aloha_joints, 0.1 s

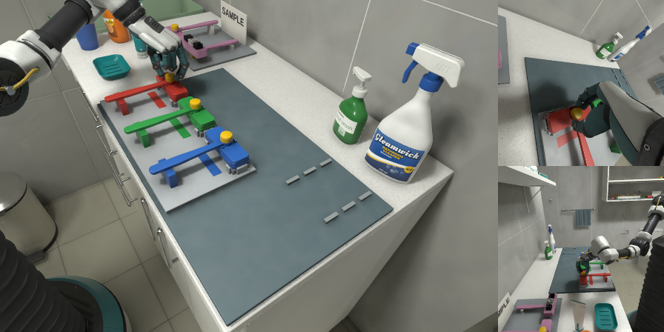R joints 41 -4 63 -39 -97 74, 577 -297 85, -1 1 -100, 19 -98 -1, 28, tips 14 26 124, 24 68 125, 6 69 125, -10 41 65, -22 39 59. Torso joints 449. Base. Camera -28 -716 485, 67 21 -71, 34 -94 4
[0.716, -0.069, 1.104, -0.688, -1.686, 1.295, 0.29, 0.014, 0.026, 0.124, 0.024, 0.068, 0.125, 0.006, 0.069, 0.125, -0.010, 0.041, 0.065, -0.022, 0.039, 0.059, 0.449, 0.000, 0.000, 0.000]

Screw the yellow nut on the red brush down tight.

[0.605, -0.040, 1.319, -0.568, -1.548, 0.910, 0.29, 0.015, 0.026, 0.125, 0.024, 0.068, 0.125, 0.006, 0.069, 0.125, -0.010, 0.040, 0.066, -0.021, 0.039, 0.059, 0.449, 0.000, 0.000, 0.000]
